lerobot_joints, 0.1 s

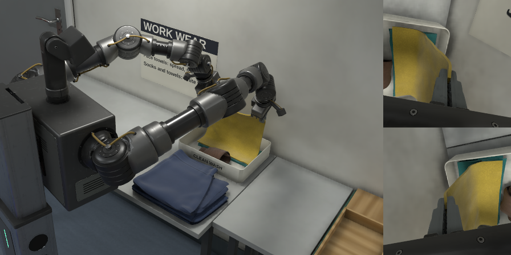R joints 108 11 -127 45 -47 30 36, 792 -197 949, 40 22 -89, -88 -19 -44, 3. L joints 111 -8 -126 50 -55 18 77, 747 27 949, 45 -5 -89, 88 19 44, 3. Torso joints 624. Base. Camera -452 -1090 1847, 59 61 -54, 74 -67 5
{"right_j1.pos": 107.8, "right_j2.pos": 11.0, "right_j3.pos": -126.8, "right_j4.pos": 45.0, "right_j5.pos": -47.0, "right_j6.pos": 30.3, "right_j7.pos": 35.5, "right_grip.pos": 2, "left_j1.pos": 110.8, "left_j2.pos": -8.3, "left_j3.pos": -126.3, "left_j4.pos": 49.8, "left_j5.pos": -55.2, "left_j6.pos": 18.1, "left_j7.pos": 76.5, "left_grip.pos": 3, "t1.pos": 624.0, "forward.pos": 0.0, "left.pos": 0.0, "turn_left.pos": 0.0}

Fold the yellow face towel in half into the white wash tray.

{"right_j1.pos": 105.1, "right_j2.pos": 10.4, "right_j3.pos": -126.8, "right_j4.pos": 42.6, "right_j5.pos": -44.7, "right_j6.pos": 29.4, "right_j7.pos": 35.1, "right_grip.pos": 0, "left_j1.pos": 108.0, "left_j2.pos": -8.2, "left_j3.pos": -125.3, "left_j4.pos": 48.6, "left_j5.pos": -55.0, "left_j6.pos": 14.0, "left_j7.pos": 74.9, "left_grip.pos": 0, "t1.pos": 624.5, "forward.pos": 0.0, "left.pos": 0.0, "turn_left.pos": 0.0}
